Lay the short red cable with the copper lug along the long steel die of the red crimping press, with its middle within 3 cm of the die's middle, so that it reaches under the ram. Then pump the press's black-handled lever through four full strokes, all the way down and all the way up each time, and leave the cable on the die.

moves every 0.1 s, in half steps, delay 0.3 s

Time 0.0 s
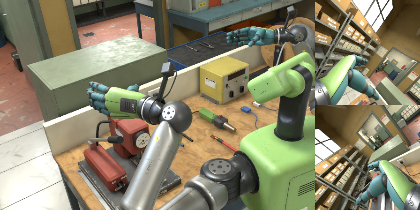C531 R570614550414508449449496586096t515488623i521606624m504606625r487607622l472604602e656690541 L464599439470519594594522525096t515512623i521394624m504394625r487393622l472396602e467661357

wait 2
Ri501500500r500489501l500498501
Ri502500500m501500500r500458494l502476507
Rm502500500r502436467l506446496
Rm502500500r503449447l507439468
Ri501500500r502476456l504462454
Rl502488463
Rl500500483
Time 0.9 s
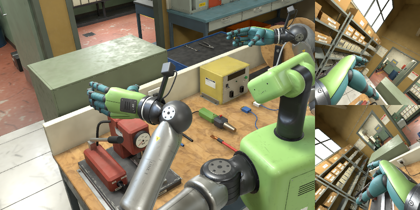C531 R570614550414508449449496586096t515488623i523605624m505606625r488563614l474578609e656690541 L464599439470519594594522525096t515512623i521394624m504394625r487393622l472396602e467661357

Ri500498501r500501495l501500494
R500508500491502498500t500506501i500491501m500494500
R500520503479506494500t500511501i500486501m500488500
R501536506463512488500t500511501i500488500m500488500
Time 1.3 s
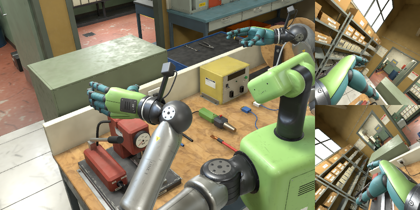C531 R570614550414508449449496586096t515488623i524605624m506606625r490539570l479539562e656690541 L464599439470519594594522525096t515512623i521394624m504394625r487393622l472396602e467661357

R502548507450516485500t500513500i500490499m500488500
R502558507440518485500t500513500i500489500m500488500
R501568508433524484500t500513500i500488500m500488500
R501576508429528483500t500513500i500487500m500488500
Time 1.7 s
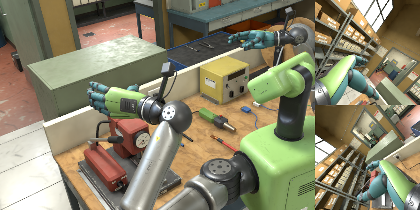C531 R570618551412505452453512588081t515498624i524592626m506596625r490540566l479539559e660691540 L464599439470519594594522525096t515512623i521394624m504394625r487393622l472396602e467661357

R502576507429530486500t500511500i500488500m500488500e526508487
R503576505430532487500t500510500i500495500m500489500e520510488
R503576505429534489500t500507500i500496500m500495500
R505576504431536490500t500502500m500496500
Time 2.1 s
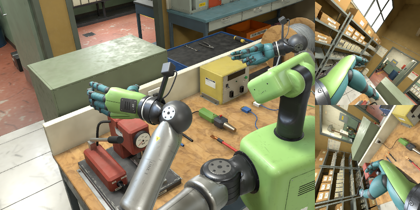C531 R571632553405496468472557577052t515513624i524578625m506581625r490540566l479539559e668692537 L464599439470519594594522525096t515512623i521394624m504394625r487393622l472396602e467661357

R505576504431538493500t500499500i500499500m500499500
R505576504433538494500t500505499i500496499m500495499r500500499l500500499
R505576504431538493500t500502500i500499500m500499500r500499500l500500501
R505576504433540494500t500506499i500497500m500497499r500500499l500501500
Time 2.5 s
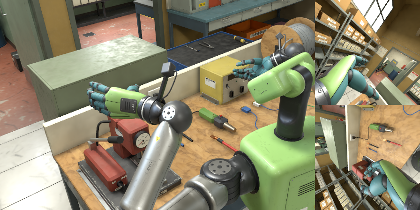C531 R571648555400494497493591541034t515522624i524571625m506572625r490540566l479539559e672694534 L464599439470519594594522525096t515512623i521394624m504394625r487393622l472396602e467661357

R503576505434542495500t500499500i500502500m500501500r500500501l500500501
R502578507434542495500i500501500r500501500
R502578507435542494500
R499578507435544494500e487526494
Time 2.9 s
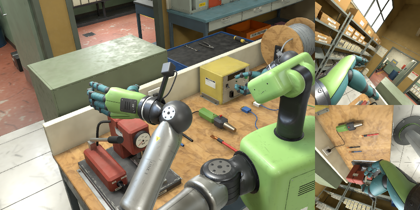C531 R572665557404504527502600492029t515525624i524569625m506569625r490540566l479539560e674696532 L464599439470519594594522525096t515512623i521394624m504394625r487393622l472396602e467661357

R500580510435546494500e485530493
R498582512437546495500r500499500
R497584513438548493500
R494588513438548493500
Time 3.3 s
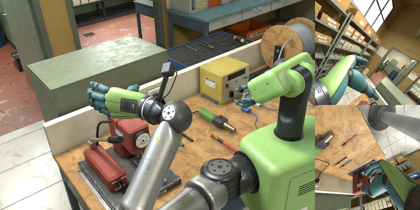C531 R573683559417527549496584446031t515524624i524570625m506569625r490541566l478539560e673701531 L464599439470519594594522525096t515512623i521394624m504394625r487393622l472396602e467661357

R492592516439550492500
R491596521439554489500
R488600524439556486500
R486608527440556485500
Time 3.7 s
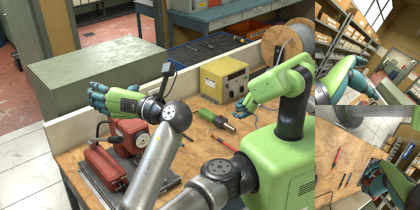C531 R573703562438556555474552419031t515524624i524570625m506569625r490540566l478539560e670707529 L464599439470519594594522525096t515512623i521394624m504394625r487393622l472396602e467661357

R486614530441556483500
R486610530447552483500
R486600527453546485500e453530495
R487582523466534488500
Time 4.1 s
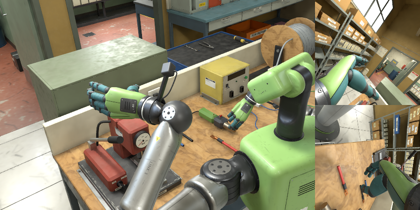C531 R572726567466584542443518420031t515524624i524570625m506569625r490540566l478539560e663714528 L464599439470519594594522525096t515512623i521394624m504394625r487393622l472396602e467661357

R488564518479518491500
R490546515489508494500
R493530512497502497500
R496518507
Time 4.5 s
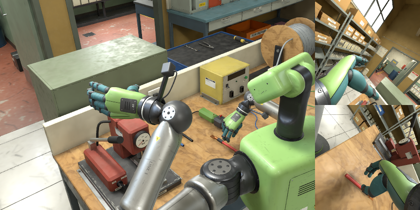C531 R570749572487598518420501440031t515524624i524570625m506569625r490540566l478539560e654719527 L464599439470519594594522525096t515512623i521394624m504394625r487393622l472396602e467661357

hold
hold
hold
R500502500
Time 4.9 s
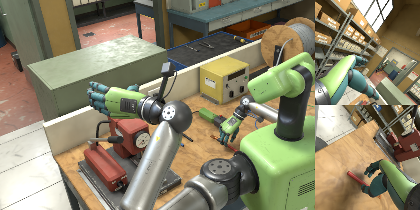C531 R568757574491599513418500443031t515524624i524570625m506569625r490540566l478539560e649720528 L464599439470519594594522525096t515512623i521394624m504394625r487393622l472396602e467661357

R500506503
R501508506
R501510506498500499500
R502510504
R500510503
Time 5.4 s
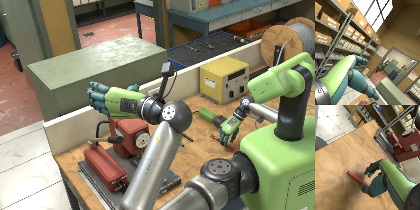C531 R568757574491599513418500442031t515524624i524570625m506569625r490540566l478539560e649720528 L464599439470519594594522525096t515512623i521394624m504394625r487393622l472396602e467661357

R500510503
R500510503
R502510501
R500508500
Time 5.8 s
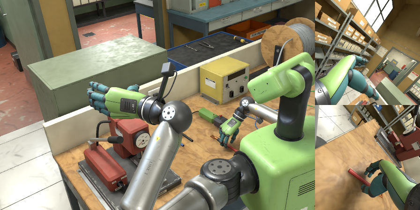C531 R569759575491599512418500442031t515524624i524570625m506569625r490540566l478539560e649720528 L464599439470519594594522525096t515512623i521394624m504394625r487393622l472396602e467661357

R500508500
R500506500
R500500500
Ri500501501
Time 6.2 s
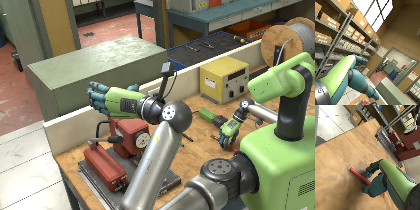C531 R569761575491599512418500442031t515524624i524570625m506569625r490540566l478539560e648721528 L464599439470519594594522525096t515512623i521394624m504394625r487393622l472396602e467661357

hold
hold
Ri500502500
hold
hold
Ri501501500
R500500500
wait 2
Rt500503500i500497500m500497500 L495502506492506501500t500497501i500503501m500504500r500504500l500503502
Rt500504500i500495500m500496500 L488504511485512503500t500491501i500509501m500509500r500510500l500507504
Rm500496500 L483506515476518504500t500488501i500511501m500512500r500512500l500509504
Rt500503500i499495500m500496500 L484510520469522506500t500488500i500512500m500512500r500512500l501509504
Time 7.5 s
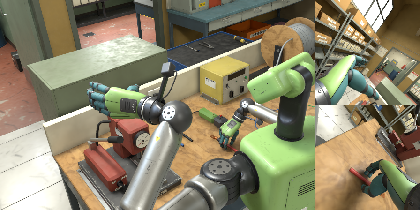C531 R569761575491599512418500442031t515524624i524570625m506569625r490540566l478539560e648721528 L464599439470519594594522525096t515512623i521394624m504394625r487393622l472396602e467661357

Rt500503500i499495500m500496500 L486516527466526511500t500489500i500511500m500512500r500512500l501508503
Ri500495500m500496500 L487522531465530515500t500488500i500511500m500512500r500512500l500509502
Rt500503500i500495500m500496500 L490526531465532518500t500494500i500502500m500501500r500506500l500506501
Rt500503500i500495500m500496500 L492528532466532519500t501482499i500508500m500504500r500504500l500505501
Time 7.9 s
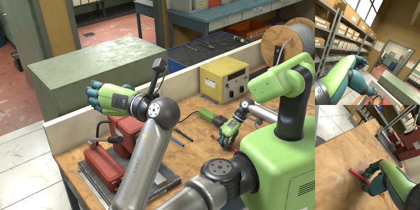C531 R569761575491599513418500442023t515528624i524565625m506565625r490540566l478539560e648721528 L461601442482534592596528509079t515500624i521406626m504406625r488406622l472405607e465662359

Rt500503500i500495500m500496500 L495528532468532520500t500498500i500503500m500503500r500502500
Rt500503500i500495500m500496500 L495532532467534522500t500490499i500507499m500505499l500502500
Rt500499500i500499499m500496500 L495532532468534523500t499506500i500499500m500502500
R502498501t500501500i500498499m501500500 L495532532473534524500i500499500
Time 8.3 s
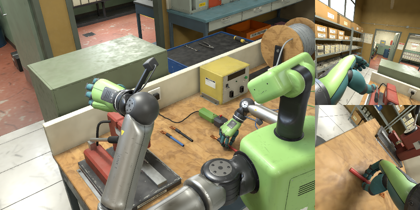C531 R569761575491599513418500442014t515531624i524559626m506560625r490540566l478539560e648721528 L460607448497556583590538478059t515488624i521415626m504414625r488416622l472414609e461663364

R500486500t501510497i499495498m500497498r500501499l500500499 L493534533474536525500
R498468499502500501500t502520494i498491497m500494496r500500497l501500497 L492536532475536524500t500502500
R494444495t502525491i497488496m499490495 L491536534477538525500
R487424487503500503500m499490495r500500497l501501497 L491536534478538526500
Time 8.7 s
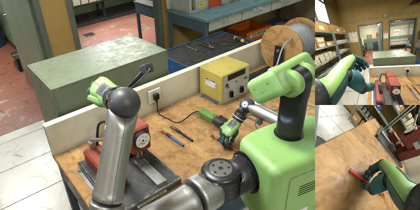C531 R569761575491599512418500442012t515530624i524557625m506557625r490540566l478539560e648721528 L459615455505574567573543447052t515486624i521419625m504418625r488418622l473416609e458664368

R472410472505500504500i497486495r500500497l501501497 L491538534481538526500
R457408455506500505500i497484494m499491496r500500497 L491538534483540527500
R440426438508500506500t503520492r500500497l500500498 L491538534484540529500
R427446428508500506500r500500497l500500498 L489540535486540527500
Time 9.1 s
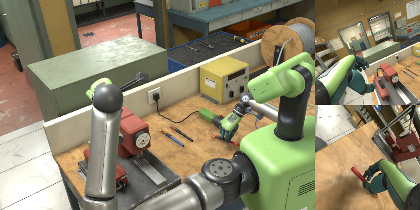C531 R567750574490599514418500442006t515535624i523557626m506555624r490540563l479539557e650718530 L457623461507586551546542422054t515488624i521419625m504418625r488418622l472416609e456664371

R418468420508500506500e457516496 L490544538487540525500
R415484418508500506500t503521492r500501498l500501498e451522491 L490544538488540527500
R413498414506498505500e445522489 L488546540488542527500
R415502415505498504500e440520488 L487548541488542527500
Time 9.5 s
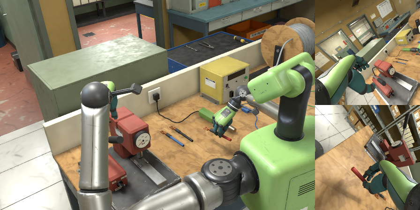C531 R555734562486597520418500443006t515535624i523557626m506555624r490540560l479540554e646717531 L455632468503592538511537408054t515488624i521419625m504418625r488418622l472416609e453664376

R413504416503500503500r500501499l500501499 L487550544491542526500
R412502415 L486552545491544526500
R412502418497500500500 L485556547494544526500
R412504418496500499500m500492496r499501499 L482560550494544526500
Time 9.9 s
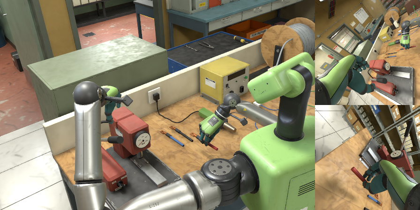C531 R536732544483595524418500442006t515535624i523557626m505555624r490541558l479541552e634721529 L452643477495595530475528407054t515488624i521419625m504418625r488418622l472416609e450664382

R411504417494500498500 L479566555494544526500
R411506419494500495500 L474568557497542526500
R409512425494500495500e419476485 L474566554498538522500
R405520433493500496500e429450504 L475560547498532519500
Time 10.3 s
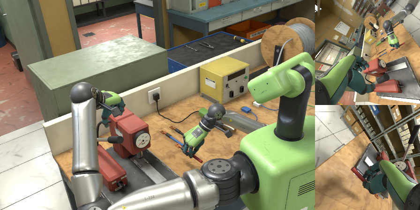C531 R517733526484596523418500442006t515535624i523557626m506555624r490542557l478542551e617723525 L449655487486595528442515420054t515488624i521419625m504418625r488418622l472416609e447665392

R413534458493500496500e442440514 L478550539500518513500
R427542482494500498500e451444512 L483534527
R449542502496500499500e468458507 L491516514
R469536516497500500500e482472506 L496506505500500500500
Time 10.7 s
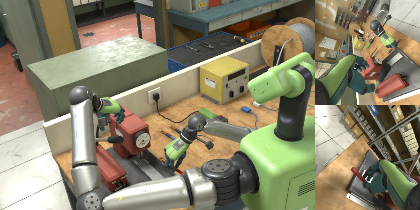C531 R499735511487597519418501442006t515535624i523557626m506555624r490542556l478542551e599717522 L444668497480593530421503438054t515488624i521419625m504418625r488418622l472416609e444668402

R486520514e495486503
hold
R500502503i497484493m500493497r500501499
hold
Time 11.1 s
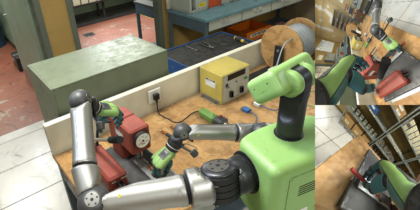C531 R485744507490598516418501442006t515535624i523557626m506555624r490542556l478542551e590707524 L441674502478592531418500442054t515488624i521419625m504418625r488418622l472416609e444669405

R500502503
R492504509502496501500e496486505
R482508519505494504500e488474508
R473508530505494504500e481466505
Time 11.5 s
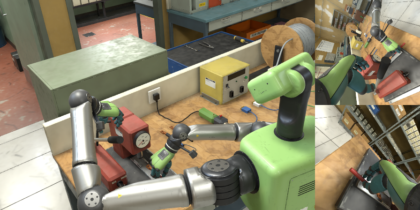C531 R484745508489598516418500442006t515535624i523557626m506555624r490543556l478542551e590707524 L441674502478592531418500442054t515488624i521419625m504418625r488418622l472416609e444669404

R468506539503496503500e474464500
R467504543e468464495
R469502544e466466491
R474504538e469470487
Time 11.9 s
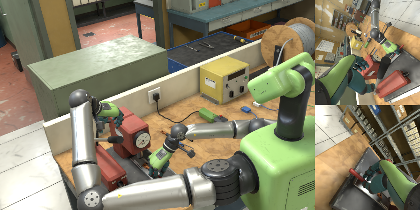C531 R481747512487597518420500440006t515535624i523557626m507555624r490543556l478542551e588702525 L441674502478592531418500442054t515488624i521419625m504418625r488418622l472416609e444669404

R479506532e473476488
R486508520e482484490
R493512512e489492494
hold
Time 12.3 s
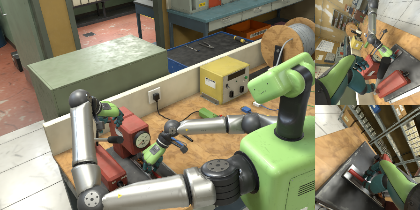C531 R474747521486597518421500439006t515535624i523556626m507555624r490543556l478542551e581695523 L441674502478592531418500442054t515488624i521419625m504418625r488418622l472416609e444669404

Rt503522491m499494498
hold
hold
R503506503t502512496i499492497m500497499 L501508498
